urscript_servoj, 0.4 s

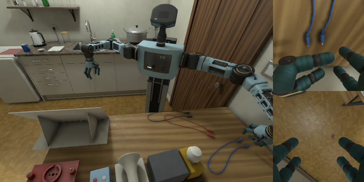R joints 95 126 -85 127 92 -98 14, 236 -499 172, 0 -1 -100, 98 -22 0, 64, tips 19 -40 131, 19 40 131, -19 40 131, -19 -39 131. L joints 106 70 -128 53 99 -97 27, 363 624 101, -41 3 -91, -62 -74 26, 11, tips 19 40 131, 19 13 111, -19 3 123, -19 34 131. Torso joints 727. Base. Camera 942 157 697, -74 -28 -61, -36 93 2
servoj([1.6531, 2.1952, -1.4898, 2.2112, 1.6130, -1.7146, 0.2386]) # right
rq_move(110) # right
set_thumb([0.019, -0.040, 0.131]) # right
set_index([0.019, 0.040, 0.131]) # right
set_middle([-0.019, 0.040, 0.131]) # right
set_ring([-0.019, -0.039, 0.131]) # right
servoj([1.8495, 1.2167, -2.2372, 0.9219, 1.7192, -1.6992, 0.4694]) # left
rq_move(231) # left
set_thumb([0.019, 0.040, 0.131]) # left
set_index([0.019, 0.013, 0.111]) # left
set_middle([-0.019, 0.003, 0.123]) # left
set_ring([-0.019, 0.034, 0.131]) # left
set_torso([0.727])
set_base([0.000, 0.000, 0.0000])

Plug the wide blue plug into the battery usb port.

servoj([1.6529, 2.1937, -1.4898, 2.2108, 1.6129, -1.7147, 0.2397]) # right
rq_move(109) # right
set_index([0.019, 0.040, 0.132]) # right
set_middle([-0.019, 0.041, 0.131]) # right
set_ring([-0.019, -0.040, 0.131]) # right
servoj([1.6747, 1.1720, -2.1798, 0.7586, 1.9275, -1.6463, 0.3910]) # left
rq_move(232) # left
set_index([0.019, 0.014, 0.111]) # left
set_base([0.000, 0.000, -0.0005])
